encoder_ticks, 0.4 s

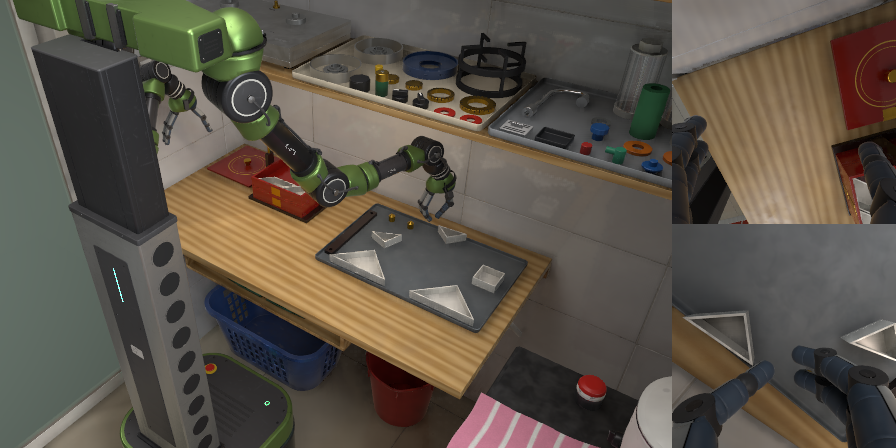R joints 22 29 65 -10 -63 -161, 634 -455 94, -9 8 -99, -77 62 13, 15, tips 0 -17 145, 12 15 147, -12 16 147. L joints 31 -5 134 32 -101 140, 402 343 237, 0 0 -100, 91 -41 0, 126, tips 0 75 145, 12 -74 147, -12 -74 147. Torso joints 708. Base. Camera -796 -1097 1183, 66 47 -59, 57 -82 -1
2297,2375,2791,1936,1336,217,15,0,-17,145,12,15,147,-12,16,147,2397,1995,3574,2416,894,3639,126,0,75,145,12,-74,147,-12,-74,147,708,0,0,2048

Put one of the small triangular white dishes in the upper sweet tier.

2336,2433,2657,1927,1423,222,15,0,-17,145,12,15,147,-12,16,147,2397,1995,3574,2415,893,3639,126,0,75,145,12,-74,147,-12,-74,147,708,0,0,2048
